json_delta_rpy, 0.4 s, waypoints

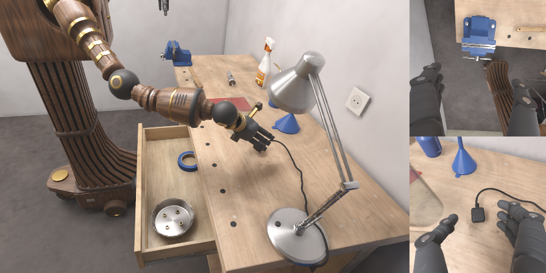R 701 -603 249, 70 27 -66, 41 -91 7, 74, tips 0 -47 145, 23 45 146, 0 45 147, -23 45 147. L 436 370 481, 0 0 -100, 0 -100 0, 126, tips 0 76 145, 23 -74 147, 0 -74 147, -23 -74 147. Camera 344 -1212 776, 19 76 -63, 98 -20 6

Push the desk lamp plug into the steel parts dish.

{"right": {"position": {"x": 0.3, "y": -1.5, "z": -10.5}, "rotation": {"roll": -0.1, "pitch": 0.1, "yaw": 0.4}, "grip": 0.55, "thumb": {"thumb_x": 0.0, "thumb_y": 3.0, "thumb_z": 0.0}, "index": {"index_x": 0.0, "index_y": -5.0, "index_z": 0.0}, "middle": {"middle_x": 0.0, "middle_y": -4.0, "middle_z": 0.0}, "ring": {"ring_x": 0.0, "ring_y": -4.0, "ring_z": 0.0}}, "left": {"position": {"x": -0.3, "y": -0.1, "z": 0.2}}}
